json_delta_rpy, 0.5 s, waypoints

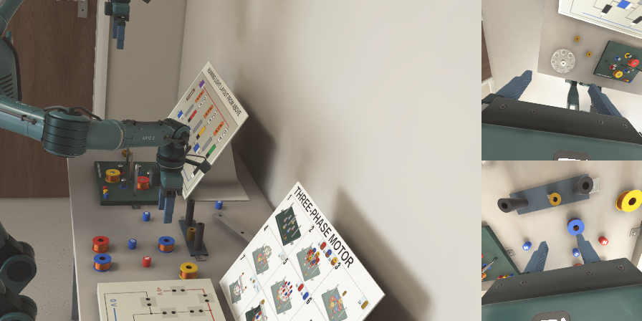R 506 -303 85, -1 0 -100, 1 -100 0, 56. L 448 348 333, 0 0 -100, 0 -100 0, 110. Base. Camera 188 -1735 896, 30 86 -41, 95 -27 13

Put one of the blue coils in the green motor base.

{"right": {"position": {"x": 2.0, "y": -33.0, "z": -22.0}, "rotation": {"roll": 0.2, "pitch": 0.1, "yaw": -0.9}}, "left": {"position": {"x": 0.1, "y": 0.3, "z": -0.5}, "rotation": {"roll": 0.0, "pitch": 0.1, "yaw": 0.0}}, "base": {"forward": -0.1, "left": -0.1, "turn_left": 0.0}}
